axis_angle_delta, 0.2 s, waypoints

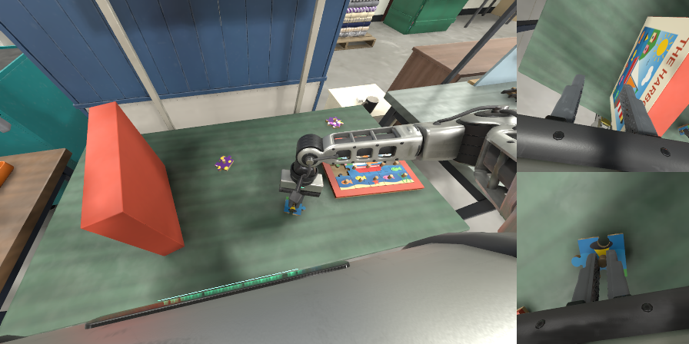R 306 -167 35, -19 7 -98, 35 94 0, 10. L 410 399 347, 0 0 -100, 38 -92 0, 44. Base. Head -11 56. Camera 110 -14 543, 55 -11 -83, -19 -98 0

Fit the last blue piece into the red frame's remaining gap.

right position: 0.3 -0.6 3.1; rotation: 0.00 0.00 1.00 1.0; gripper: 0.0
left position: 0.0 0.0 0.0
head: 0.2 0.0
